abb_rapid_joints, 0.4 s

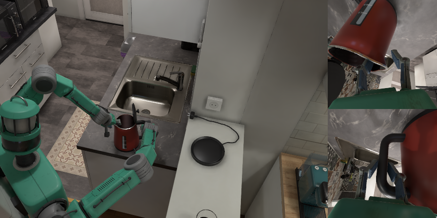R joints 101 4 54 61 -44 -22 -23, 707 49 130, 39 59 -71, -83 56 0, 24. L joints 144 -10 22 109 -74 -27 150, 552 151 173, 49 19 -85, -79 51 -34, 45. Torso joints 413. Base. Camera -28 -841 1480, 49 50 -72, 75 -65 5
T_ROB_R: MoveAbsJ [101.4,4.1,53.8,61.1,-43.8,-22.5,-22.5], vmax, fine, tool0;
T_ROB_R: g_MoveTo 23.9;
T_ROB_L: MoveAbsJ [143.5,-10.2,21.6,109.4,-73.7,-27.5,149.6], vmax, fine, tool0;
T_ROB_L: g_MoveTo 45.5;
Set_torso [412.8];
Set_base [0.0,0.0,0.0];

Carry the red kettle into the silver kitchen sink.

T_ROB_R: MoveAbsJ [101.3,4.2,54.0,60.9,-43.7,-22.7,-22.8], vmax, fine, tool0;
T_ROB_R: g_MoveTo 0.8;
T_ROB_L: MoveAbsJ [143.3,-10.3,21.4,109.1,-73.7,-27.4,149.5], vmax, fine, tool0;
T_ROB_L: g_MoveTo 5.4;
Set_base [0.1,-0.2,0.0];
